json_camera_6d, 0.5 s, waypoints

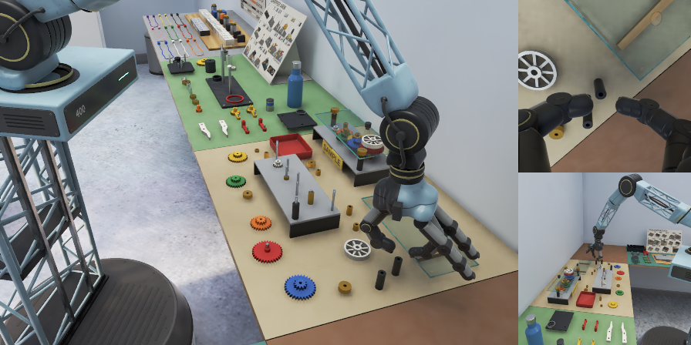R 287 160 865, 11 87 48, 86 16 -48, 25, tips 0 -26 158, 30 124 157, 0 23 160, -30 124 157. Base. Camera 666, 0 -84 -54
{"arm": {"position": [0.287, 0.160, 0.865], "rotation": [0.497, -0.467, 0.732, 0.861, 0.156, -0.484], "gripper": 0.025, "thumb": [0.000, -0.026, 0.158], "index": [0.030, 0.124, 0.157], "middle": [0.000, 0.023, 0.160], "ring": [-0.030, 0.124, 0.157]}, "base": [0.000, 0.000, 0.000]}

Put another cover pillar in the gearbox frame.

{"arm": {"position": [0.286, 0.180, 0.877], "rotation": [0.495, -0.472, 0.729, 0.860, 0.149, -0.488], "gripper": 0.025, "thumb": [0.000, -0.026, 0.158], "index": [0.030, 0.124, 0.157], "middle": [0.000, 0.023, 0.160], "ring": [-0.030, 0.124, 0.158]}, "base": [0.000, 0.000, 0.000]}
